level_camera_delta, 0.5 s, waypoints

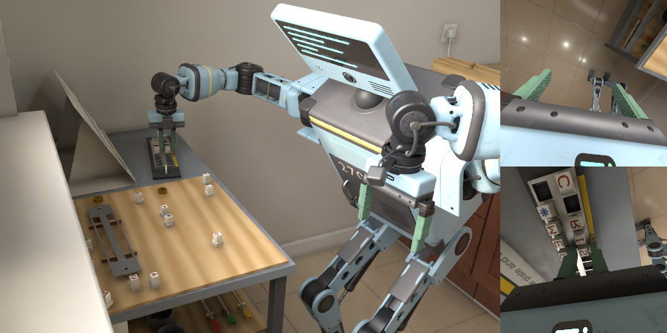R -250 657 1504, -1 100 -1, 97 1 24, 24. L 261 468 743, 0 100 0, -57 0 82, 110. Base. Camera 697, 1 43 90, 100 -3 0

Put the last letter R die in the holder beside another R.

R499467485500497500507 B500500500
